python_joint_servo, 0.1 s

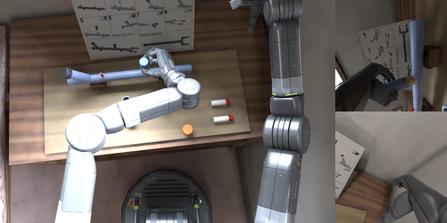R joints 90 17 -40 37 36 -76 15, 741 -275 276, 5 0 -100, 99 -11 5, 96, tips 15 -12 123, 21 106 124, 4 106 125, -13 107 122, -28 104 102. L joints 89 0 -100 69 26 -99 37, 617 60 160, 21 83 -51, -97 23 -1, 26, tips 15 -25 124, 24 -66 125, 6 -66 125, -10 -43 56, -22 -42 51. Torso joints 277. Base. Camera 267 -2 1019, 21 -1 -98, -2 -100 1
right.servo_j([1.571, 0.296, -0.704, 0.654, 0.629, -1.324, 0.258])
right.gripper.move(0.096)
right.move_thumb(0.015, -0.012, 0.123)
right.move_index(0.021, 0.106, 0.124)
right.move_middle(0.004, 0.106, 0.125)
right.move_ring(-0.013, 0.107, 0.122)
right.move_little(-0.028, 0.104, 0.102)
left.servo_j([1.558, -0.001, -1.748, 1.211, 0.459, -1.725, 0.640])
left.gripper.move(0.026)
left.move_thumb(0.015, -0.025, 0.124)
left.move_index(0.024, -0.066, 0.125)
left.move_middle(0.006, -0.066, 0.125)
left.move_ring(-0.010, -0.043, 0.056)
left.move_little(-0.022, -0.042, 0.051)
torso.move(0.277)
base.move(0.000, 0.000, 0.000)

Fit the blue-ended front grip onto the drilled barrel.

right.servo_j([1.571, 0.296, -0.704, 0.653, 0.629, -1.323, 0.257])
left.servo_j([1.534, -0.006, -1.758, 1.196, 0.443, -1.712, 0.653])
left.gripper.move(0.011)
left.move_thumb(0.016, -0.037, 0.121)
left.move_index(0.023, -0.059, 0.123)
left.move_middle(0.006, -0.060, 0.123)
left.move_little(-0.021, -0.041, 0.051)
